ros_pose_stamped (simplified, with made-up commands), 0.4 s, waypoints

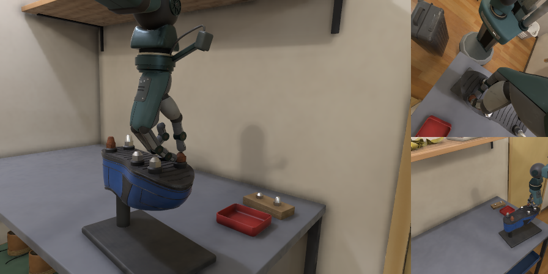R 504 266 215, 59 11 -80, -78 -15 -60, 0, tips 16 37 123, 16 60 126, 7 44 70. Base. Camera 291 -186 328, 51 84 -17, 86 -51 4
pose: {position: {x: 0.5036, y: 0.2665, z: 0.2152}, orientation: {x: -0.731, y: 0.604, z: -0.202, w: 0.245}}
gripper: {position: 0.0000}
thumb: {thumb_x: 0.0156, thumb_y: 0.0368, thumb_z: 0.1234}
index: {index_x: 0.0156, index_y: 0.0598, index_z: 0.1256}
middle: {middle_x: 0.0066, middle_y: 0.0438, middle_z: 0.0700}
base: {forward: 0.0000, left: 0.0000, turn_left: 0.000}

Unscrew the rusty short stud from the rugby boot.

pose: {position: {x: 0.5052, y: 0.2741, z: 0.2145}, orientation: {x: -0.424, y: 0.848, z: -0.284, w: 0.141}}
gripper: {position: 0.0106}
thumb: {thumb_x: 0.0155, thumb_y: 0.0291, thumb_z: 0.1244}
index: {index_x: 0.0157, index_y: 0.0659, index_z: 0.1253}
middle: {middle_x: 0.0066, middle_y: 0.0438, middle_z: 0.0720}
